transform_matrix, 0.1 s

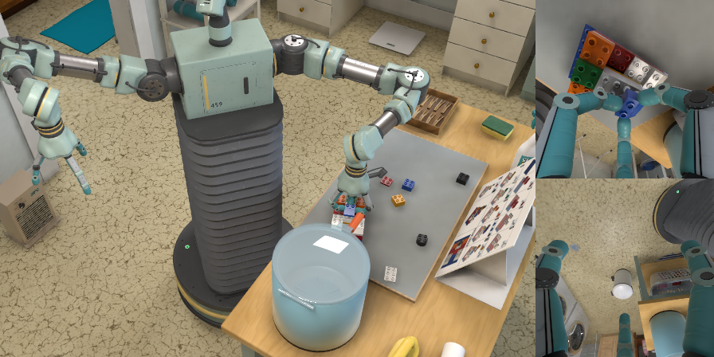R 321 -478 339, 0 0 -100, 0 100 0, 142, tips 0 -82 147, 71 41 147, -71 41 147. L 445 269 91, 5 -3 -100, 84 54 2, 25, tips 0 26 132, 9 -6 132, -21 -13 132. Base. Camera 1474 -262 1426, -66 18 -73, 28 96 -1
right matrix: -1.000 0.001 -0.002 0.321 0.001 1.000 0.004 -0.478 0.002 0.004 -1.000 0.339; gripper: 0.142; thumb: 0.000 -0.082 0.147; index: 0.071 0.041 0.147; middle: -0.071 0.041 0.147
left matrix: -0.541 0.840 0.048 0.445 0.839 0.543 -0.031 0.269 -0.052 0.024 -0.998 0.091; gripper: 0.025; thumb: 0.000 0.026 0.132; index: 0.009 -0.006 0.132; middle: -0.021 -0.013 0.132
base: 0.000 0.000 0.000

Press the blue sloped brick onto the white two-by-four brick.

right matrix: -1.000 0.001 -0.001 0.321 0.001 1.000 0.003 -0.477 0.001 0.003 -1.000 0.339
left matrix: -0.541 0.840 0.048 0.445 0.840 0.542 -0.031 0.270 -0.052 0.024 -0.998 0.091; gripper: 0.011; thumb: 0.000 0.020 0.129; index: 0.007 -0.005 0.130; middle: -0.015 -0.007 0.128
